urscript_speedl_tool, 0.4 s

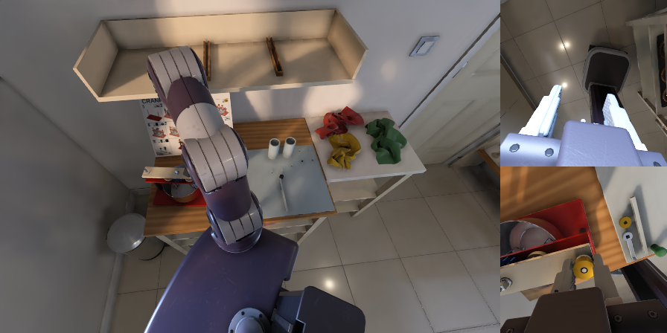R -173 708 419, 1 100 0, 99 -1 -13, 27. L -393 608 -171, 0 100 0, 40 0 92, 60. Base. Head -67 58. Camera 901, 0 85 53, 100 0 0

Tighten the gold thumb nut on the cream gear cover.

speedl(in_tool([0.000, 0.000, 0.000, 0.00, 0.00, 2.05]), a=5) # right
rq_move(193) # right
speedl(in_tool([-0.001, 0.000, 0.000, 0.00, 0.00, 0.00]), a=5) # left
rq_move(92) # left
set_base([0.000, 0.000, 0.000])
set_head([0.00, 0.00])
